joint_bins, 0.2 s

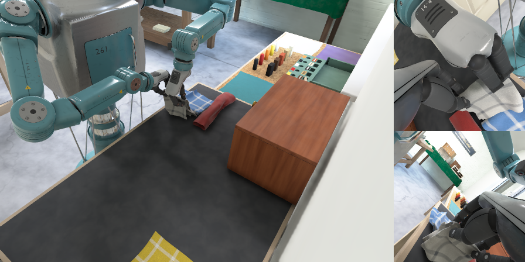R joints 67 31 -88 122 58 -30 -4, 325 86 98, 7 43 -90, -7 90 43, 2, tips 15 38 125, 21 57 125, 4 51 126. L joints 95 30 -97 115 81 -72 -3, 397 85 96, 3 43 -90, -5 90 43, 1, tips 15 -36 126, 20 -52 126, 4 -51 126. Torso joints 275. Base. Camera 925 -550 687, -43 61 -67, 78 62 6

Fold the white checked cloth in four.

126 141 122 129 135 142 114 0 128 128 128 128 128 128 128 128 128 125 114 126 118 124 127 133 0 128 128 128 128 128 128 128 128 128 128 128 128 128
